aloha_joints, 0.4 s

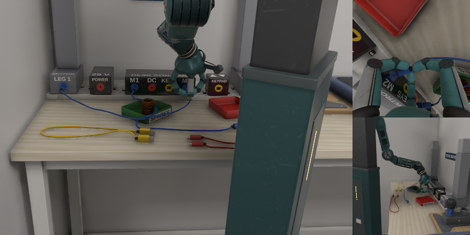R joints 54 5 72 -46 -55 -93, 252 -352 811, 10 -17 -98, 46 88 -11, 11, tips 0 -14 137, 10 6 132, -13 8 137. Torso joints 826. Base. Camera -233 637 1189, 43 -82 -38, -88 -48 4
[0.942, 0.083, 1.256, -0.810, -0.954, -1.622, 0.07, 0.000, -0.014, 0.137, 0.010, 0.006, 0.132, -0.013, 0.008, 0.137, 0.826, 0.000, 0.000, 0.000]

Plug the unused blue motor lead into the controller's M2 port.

[0.941, 0.090, 1.254, -0.807, -0.958, -1.623, 0.00, 0.000, -0.004, 0.130, 0.002, 0.001, 0.128, 0.001, 0.000, 0.126, 0.826, 0.000, 0.000, 0.000]
